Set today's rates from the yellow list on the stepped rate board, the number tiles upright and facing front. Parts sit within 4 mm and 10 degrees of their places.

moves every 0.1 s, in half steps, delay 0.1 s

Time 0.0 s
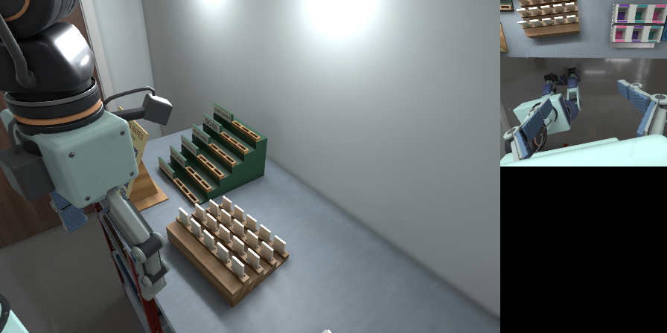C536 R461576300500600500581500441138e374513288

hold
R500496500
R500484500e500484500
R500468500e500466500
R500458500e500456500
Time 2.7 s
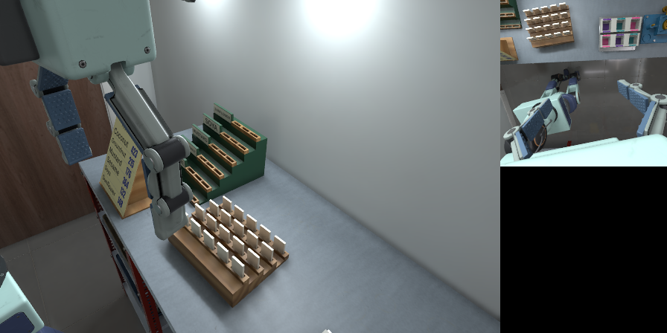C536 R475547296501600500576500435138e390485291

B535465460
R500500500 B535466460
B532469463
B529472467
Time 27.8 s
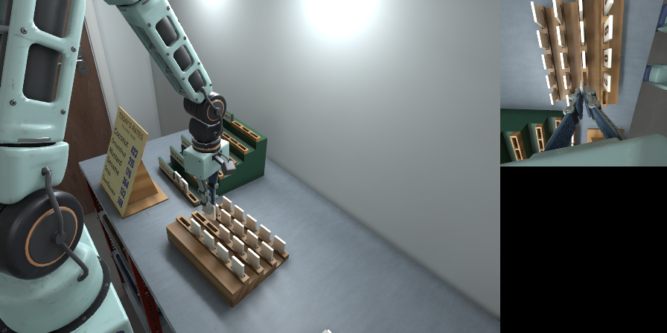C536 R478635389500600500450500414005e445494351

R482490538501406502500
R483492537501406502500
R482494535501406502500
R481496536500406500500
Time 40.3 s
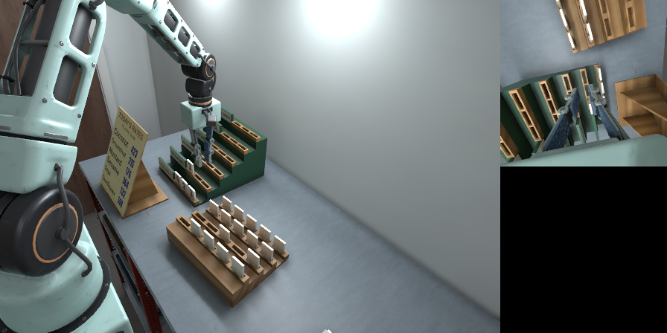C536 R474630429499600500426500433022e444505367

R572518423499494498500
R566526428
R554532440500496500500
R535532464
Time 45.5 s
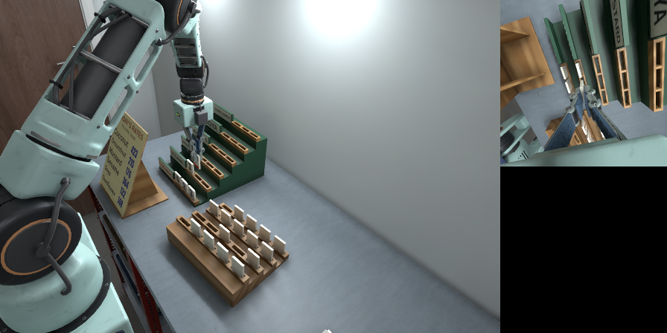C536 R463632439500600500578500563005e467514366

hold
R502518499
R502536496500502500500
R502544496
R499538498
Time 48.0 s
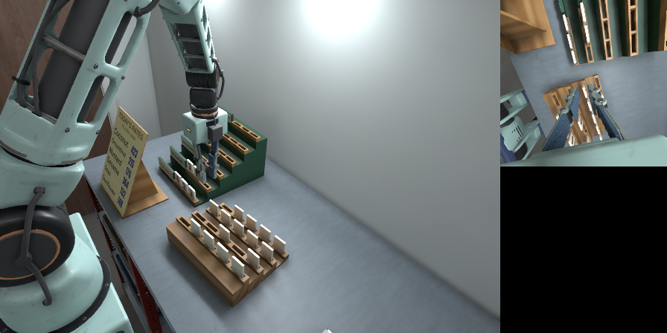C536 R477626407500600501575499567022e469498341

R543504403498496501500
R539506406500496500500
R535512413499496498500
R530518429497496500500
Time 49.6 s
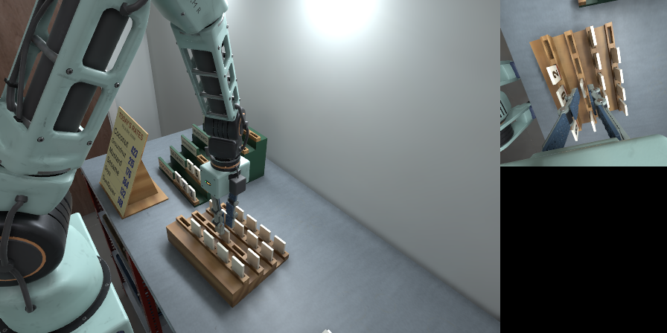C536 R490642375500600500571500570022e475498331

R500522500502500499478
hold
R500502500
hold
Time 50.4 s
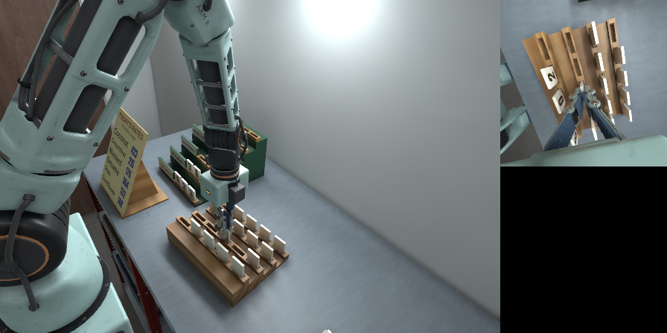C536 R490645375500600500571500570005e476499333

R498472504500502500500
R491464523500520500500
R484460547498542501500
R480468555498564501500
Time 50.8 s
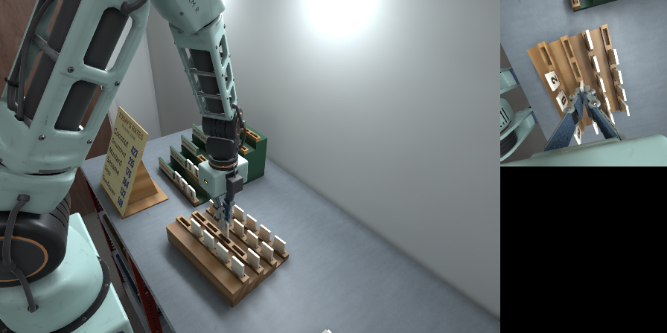C536 R488637380500600500581500558005e471496332

R482480551500582500500
R485488545500590500500
R485488545500594500500
R485488545500592500500
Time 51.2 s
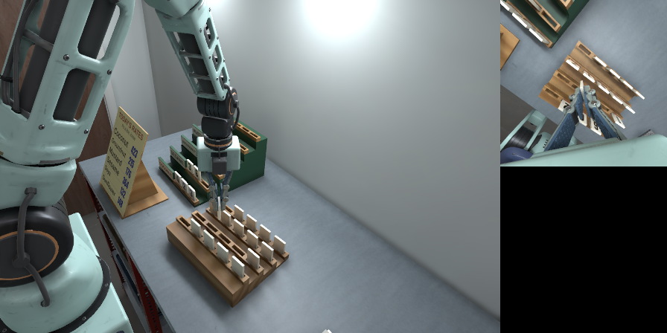C536 R485634390500600500600500505005e466495338

R484488544500592500500
R483490545500594500500
R484492544500592500500
R485490545500592500500
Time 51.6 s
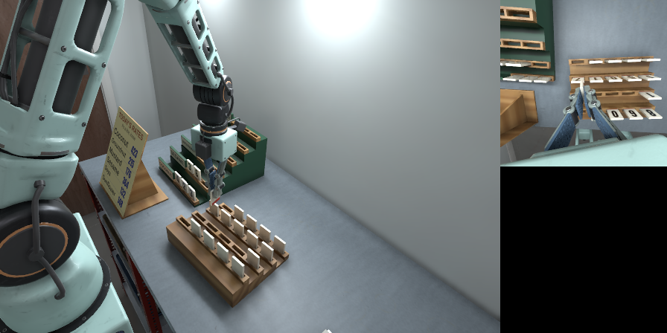C536 R481631401500600500574500433005e459496347

R485490545500594500500e479506528
R483492545500594500500e479508528
R484492547502594499500e476508530
R485492545499592498500
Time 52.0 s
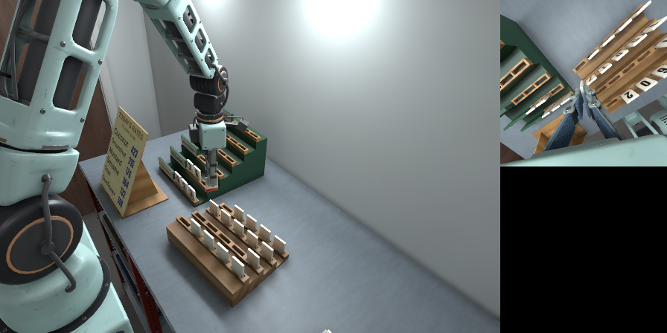C536 R477629411500600500513500401005e454498353

R484494547500592500500
R484494547500594500500
R484496547502592499500
R480500555502580499500
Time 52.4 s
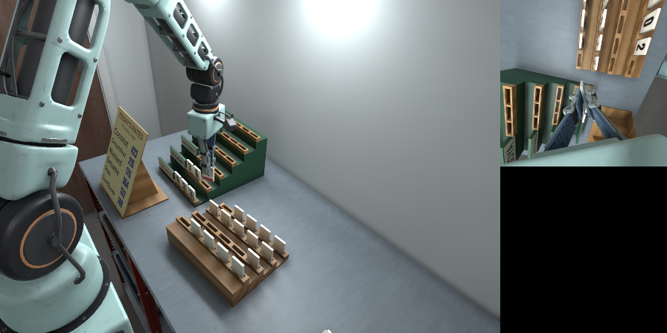C536 R474628421500600500445500416005e447500360

R480504558500564500500
R486514540500538500500
R494520518
R500518503
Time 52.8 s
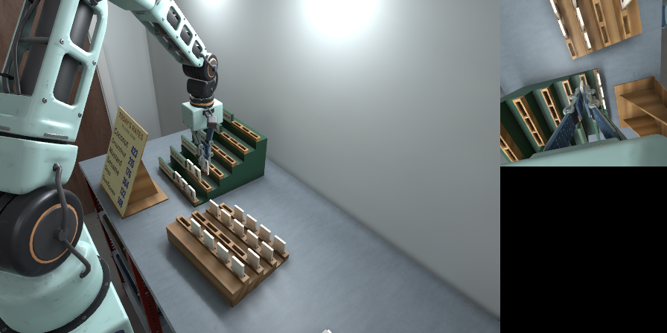C536 R471630430500600500422500437005e444505367

R500510500
R499508498500500500500
hold
hold
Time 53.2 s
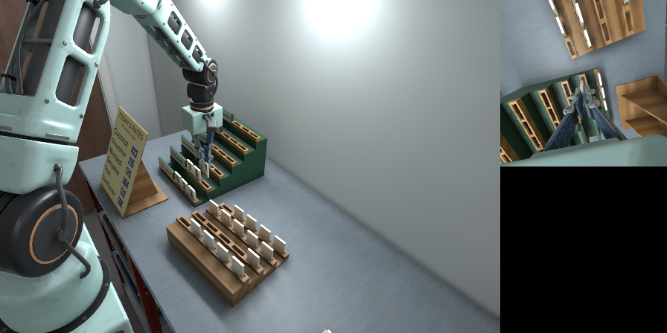C536 R471632430500600500422500437005e444506368

hold
R498520501
R496538501
R496544501
R497538500
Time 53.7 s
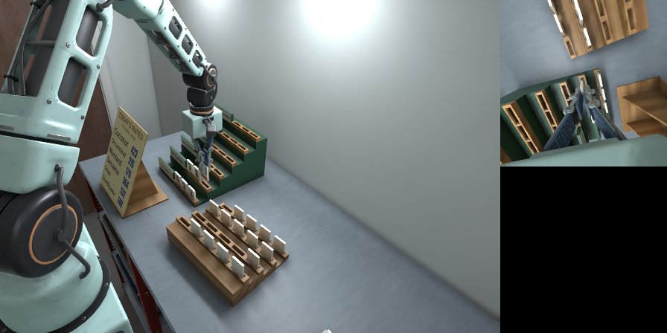C536 R470637430500600500422500437005e445509371

R500532500
R502526499
R502518499
R500512500500502500516
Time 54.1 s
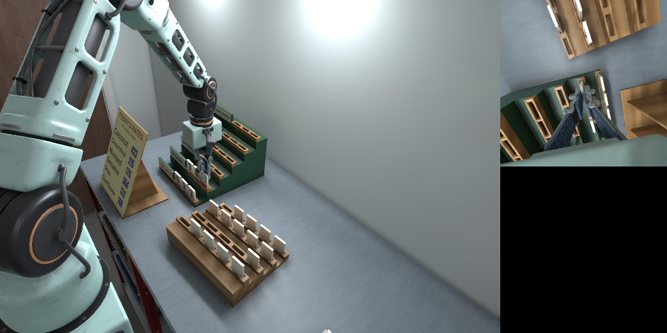C536 R470644430500600500422500437005e446511374

hold
hold
R500500500
R500498500
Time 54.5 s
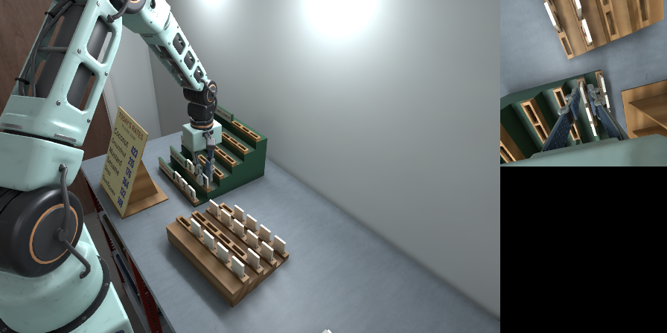C536 R470645430500600500422500438022e446512374

R500488500
R502474499
R501450492500498500500
R501430479
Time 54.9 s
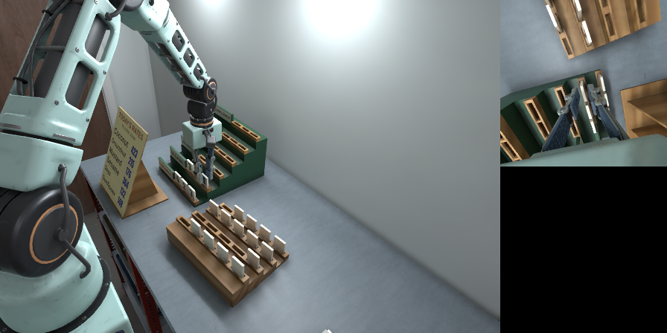C536 R470643430500600500422500438022e445511373

R501434450500496500500
R502444423498494501500
R504458407498494501500
R504470401497494500500
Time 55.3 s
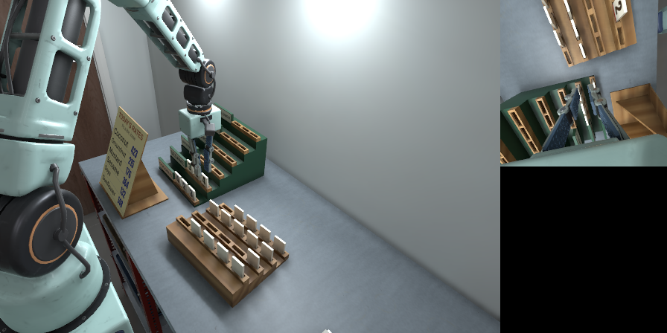C536 R470629420500600501424500435022e443500361

R505480398497496500500
R505484398500496500500
R505490395498494501500
R505498398497494500500
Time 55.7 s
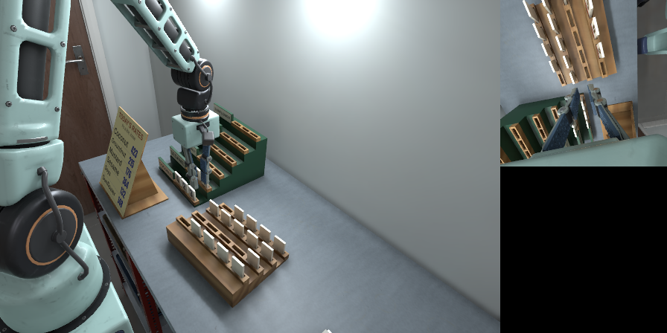C536 R471623395500600501426501432022e441489340

R504508409497496500500
R502514423498496501500
R503520453
R502522483
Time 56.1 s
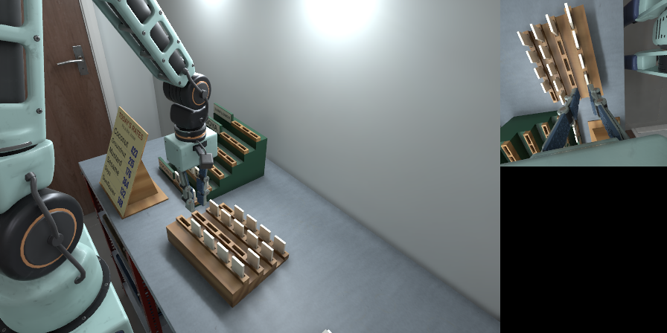C536 R472625377500600501429500430022e441486332

R500518497497500500500
R498510501
hold
hold
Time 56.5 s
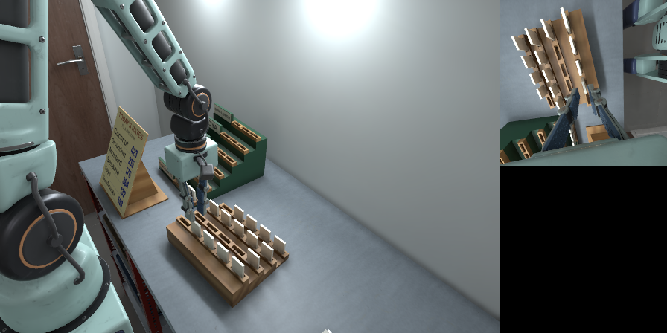C536 R472628376500600500429500430022e442487335

hold
R498516501
R494536502
R496548501
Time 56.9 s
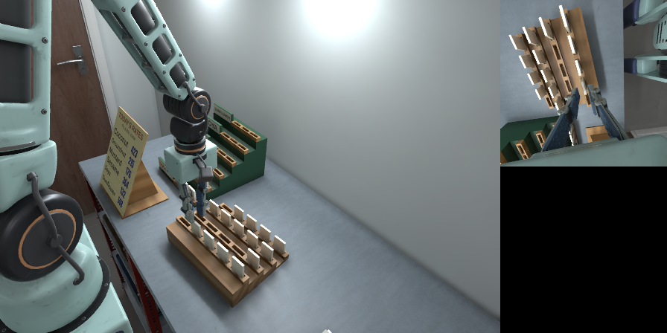C536 R471632376500600500429500430022e443488338

R498548501
R500538500
R500522500502500499478
R500510500
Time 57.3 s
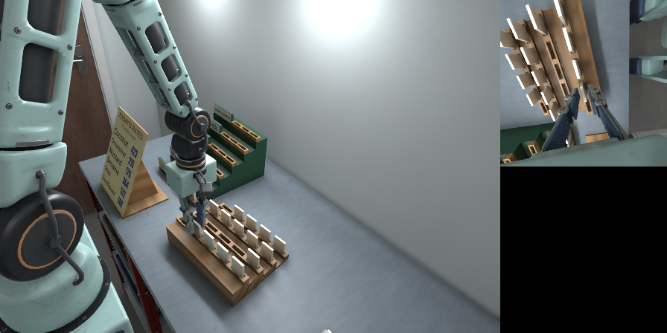C536 R471640376500600500429500430022e447492345

hold
hold
hold
hold
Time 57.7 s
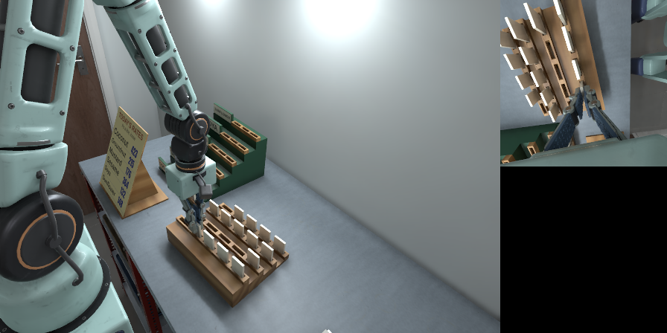C536 R471641376500600500429500430005e447492346

R500498500
R500486500
R498474504500498500500
R497464528498488501500
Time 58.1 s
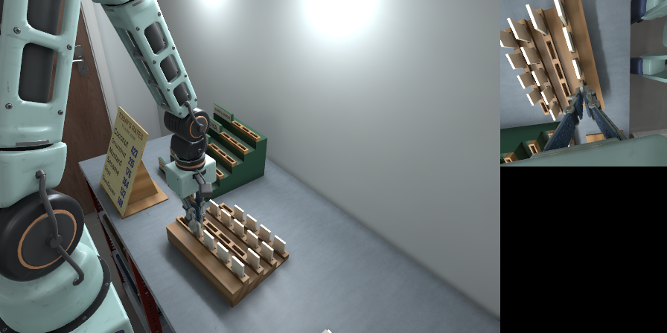C536 R471638376500600500429500429005e445490343

R497460554498474501500
R497466572500446500500
R495476579500422500500
R494482575501414502500
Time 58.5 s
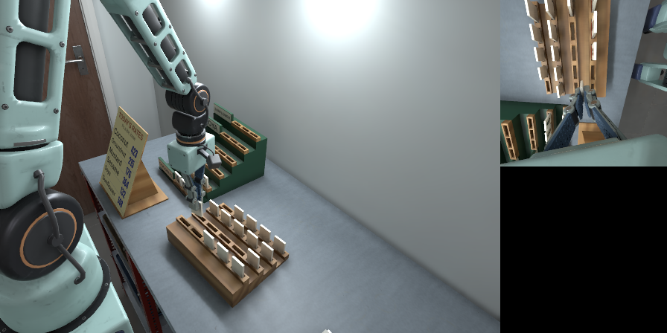C536 R470630390500600499461499408005e444491344

R494484572501410502500
R494484569503408500500
R495486566503410500500
R495486566501410502500
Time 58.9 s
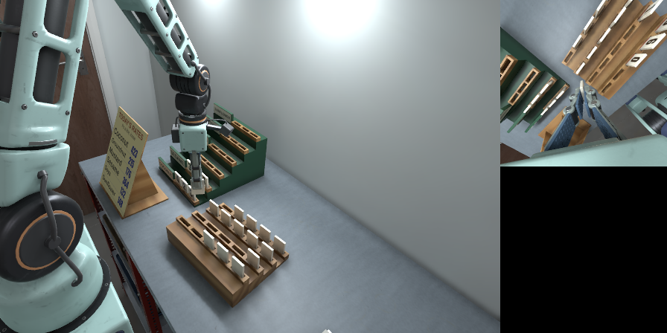C536 R469627406500600500528500404005e448494349

R494486569501408502500
R494488569501410502500
R494488569503410500500
R496488568502410499500e531528526
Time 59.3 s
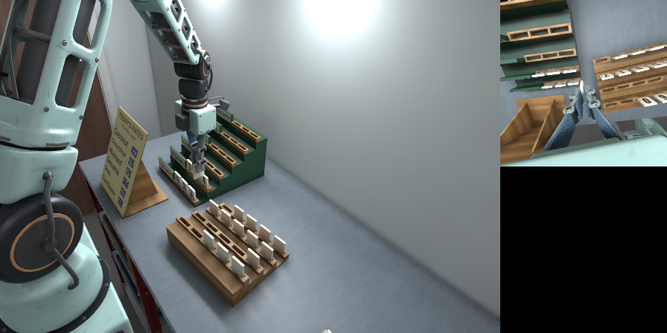C536 R468624419500600499578500437005e452497353

R494488569502408499500
R494490569501408502500
R496490571501408502500
R497492572503410500500
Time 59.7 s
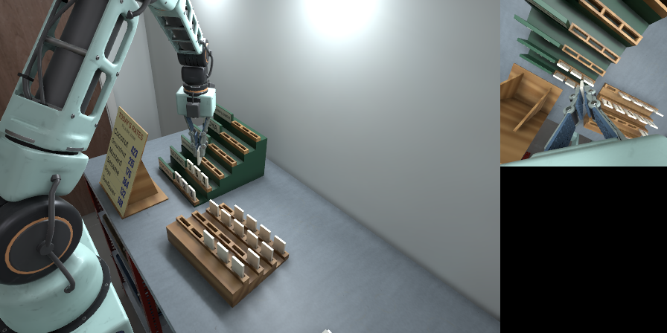C536 R467622434500600499600500502005e459504360

R495492573503414500500
R494496578503430500500
R494504578500450500500
R495514553500472500500
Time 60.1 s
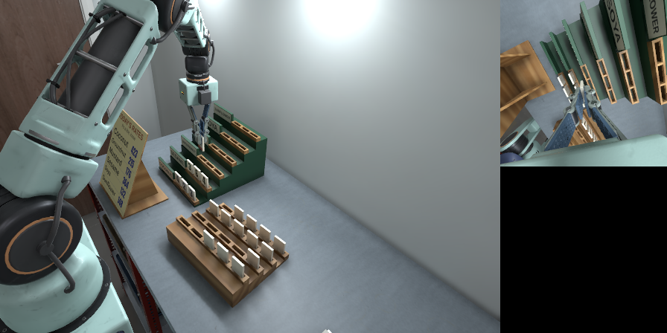C536 R466620451500600500583500556005e464514369

R496520521
R500514503
R500510500
R500506500502500499500
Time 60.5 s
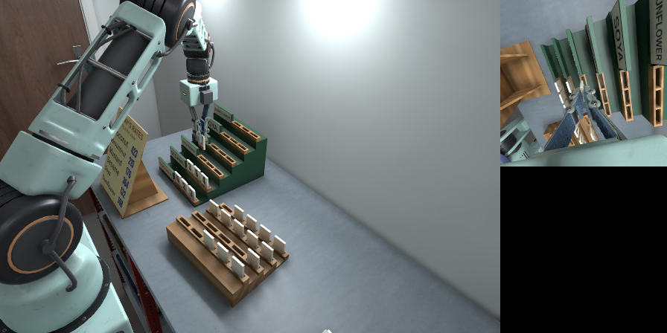C536 R465624456500600500578500562005e464521375

R500504500
hold
hold
R502512496
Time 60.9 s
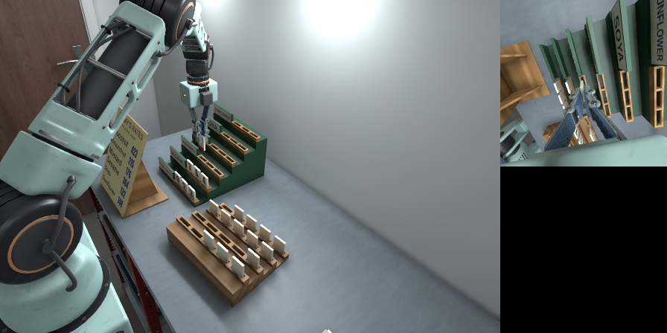C536 R465625456500600500578500563005e464521375

R505522493
R505524496
R502520499
R500528500
